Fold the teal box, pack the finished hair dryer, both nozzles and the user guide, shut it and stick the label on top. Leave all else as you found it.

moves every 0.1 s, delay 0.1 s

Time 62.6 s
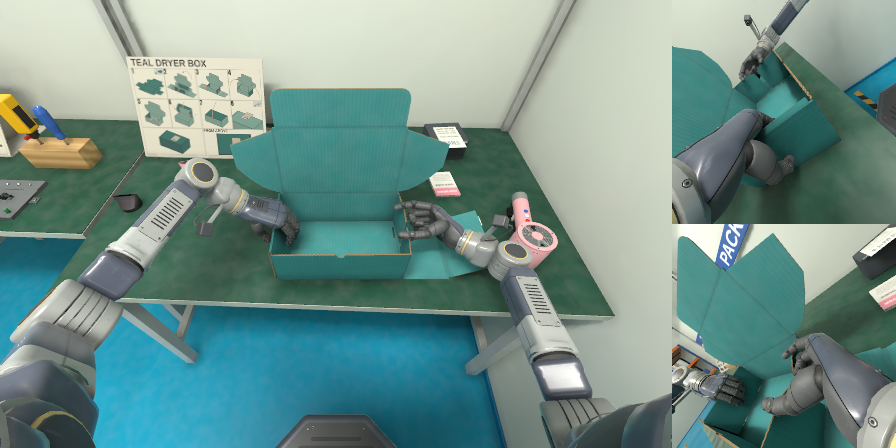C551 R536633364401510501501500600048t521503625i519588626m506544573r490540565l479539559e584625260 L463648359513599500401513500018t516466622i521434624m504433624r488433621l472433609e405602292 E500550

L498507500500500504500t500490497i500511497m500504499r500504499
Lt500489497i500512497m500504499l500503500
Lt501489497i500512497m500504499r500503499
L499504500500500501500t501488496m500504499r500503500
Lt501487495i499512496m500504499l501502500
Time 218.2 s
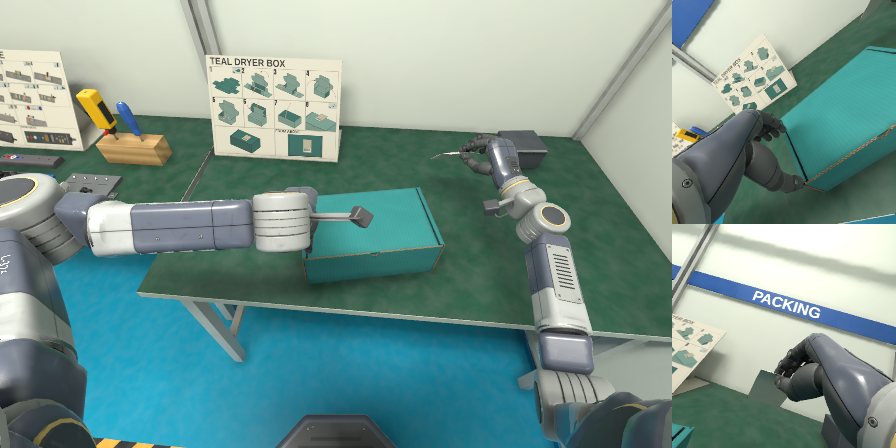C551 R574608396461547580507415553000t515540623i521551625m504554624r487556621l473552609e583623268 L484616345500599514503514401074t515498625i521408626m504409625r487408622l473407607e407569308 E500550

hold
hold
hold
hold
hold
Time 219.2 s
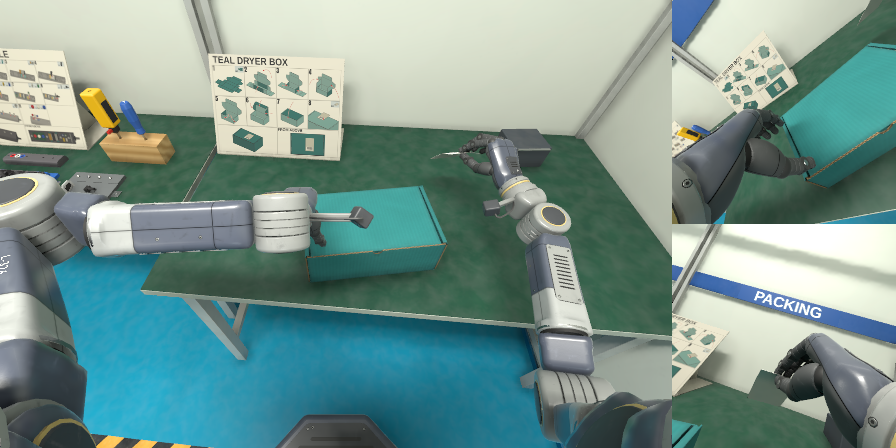C551 R574609396461547579507415553000t515540623i521551625m504554624r487556621l473552609e582623267 L484616344499599514503514401060t573448608i525373611m504374621r485386618l469397603e406568307 E500550

Rt499506498m501499500l500499500 Lt483448465i501488490m500474482r497470481l492482485
Lt483475484i501494494m500492493
Lt493496499i497503504m500503503r500498497
Lt498512508i491534523m499538520r501520514l500506505
Lt491527513i490568529m500586509r504569517l504535517
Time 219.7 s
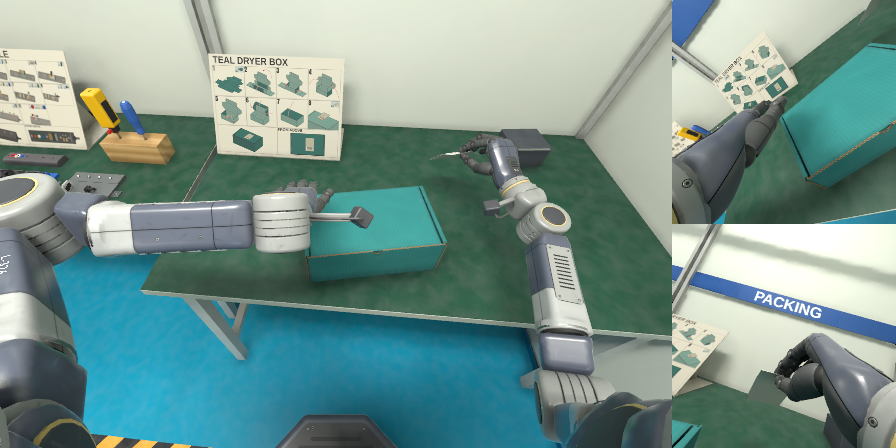C551 R574609396461546579507415553000t515540623i521551625m505554625r487556621l472551609e583623267 L484616344499599514503514401027t558399577i525361602m504353608r483358601l461379588e406568307 E500550

Lt480540509i494580518m502595473r506596485l513571503
Lt468546497i499560503m503565453r506578452l516573471
Lt473534493m502524463r503536454l509546459
Lt485518495
Lt494505497i501504499m500502493r501501493l503501490
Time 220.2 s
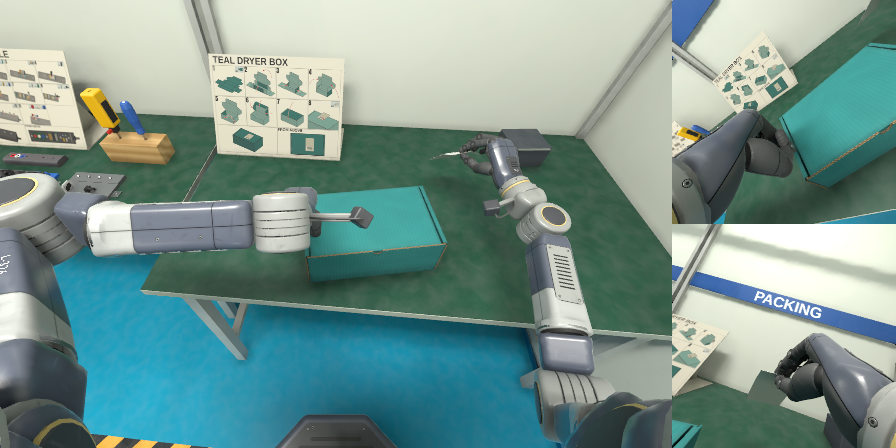C551 R574609396461546579507415553000t515540623i521551625m505554625r487556621l472551609e583623267 L484616344499599514503514401000t526453584i516448626m506455580r490460572l476462568e406568307 E500550

Lt498502499i501503499r500499495l501500495
Lt498501499r500499496l501499496e502515498
Lt499501499e502534494
Lt499500499e505540492
Le506541490
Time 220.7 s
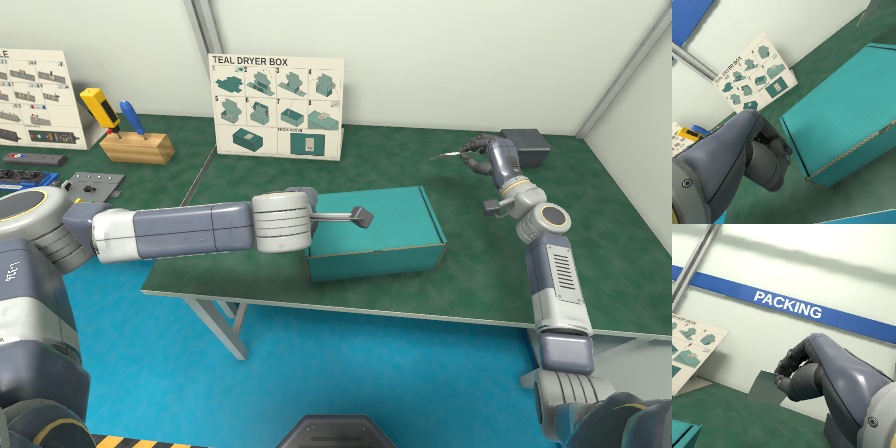C551 R574609396461546579507415553000t515540623i521551625m505554625r487556621l472551609e583623267 L484616344499599514503514401000t522456581i518452624m506457575r490460566l478461560e407580305 E500550

Lt499500499e509540489
Le511536489
Le513534488
Le515533487
Le516531487
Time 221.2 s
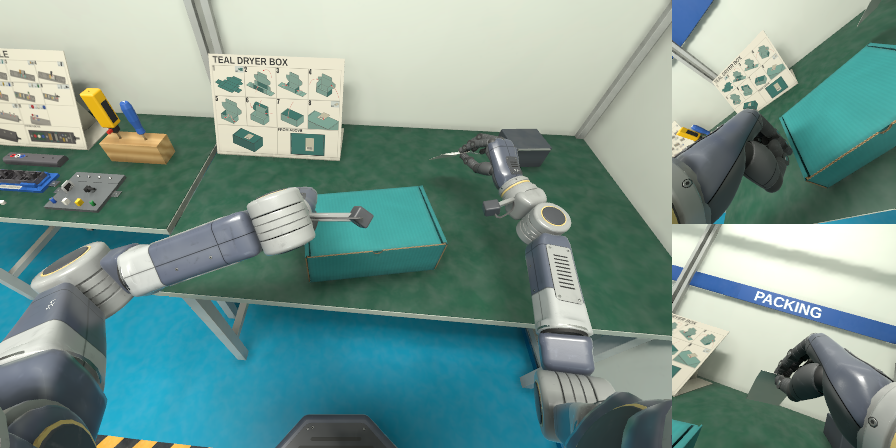C551 R574609396461547579507415553000t515540623i521551625m505554625r487556621l472551609e583624267 L484616344500599514503514401000t521455580i518452624m506457575r490460566l478461560e414600299 E500550

Le518529486
R497499498t501506498m500498499l500499500 L500500500501501500500e516526485
R486499489 L499499504502507499500e503517485
R474500479500501500500 L497498508504513498500e488509484
R467499475 L496497509506515497500e481505483
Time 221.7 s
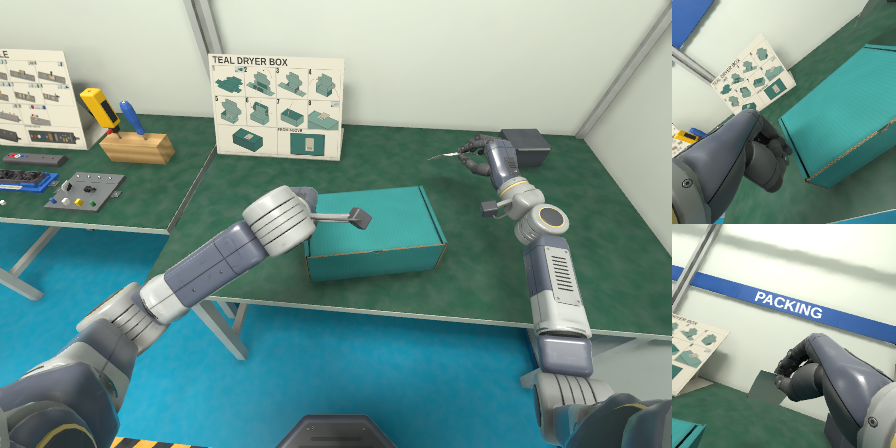C551 R568609391461547580507415553000t515540623i521551625m505554625r487556621l472550609e580626263 L483616346502599516493517402000t521455580i518452624m506457575r490460566l478461560e417611290 E500550

R466499475 L496497509506515497500
R467500476500501500500t500508498i499495498m500497499r501499500 L496497509506516497500
R468500476t500507498m500498499 L497498510505516497500
R468499476t500506498 L497498510505515497500
R467499476500500500500t501507497 L497498510506515497500
